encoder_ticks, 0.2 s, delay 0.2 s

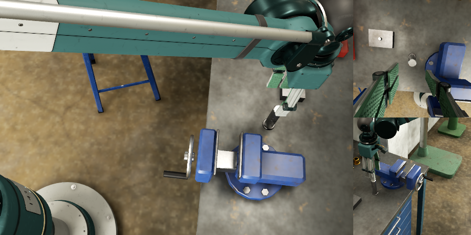R joints 21 29 118 0 91 20, 846 -308 194, -1 1 -100, -66 -75 0, 69. Torso joints 148. Camera 402 -444 957, 24 31 -92, 78 -62 -1
2284,2384,3388,2050,3081,2279,69,148

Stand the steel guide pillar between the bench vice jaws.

2287,2409,3403,2048,3074,2320,69,148
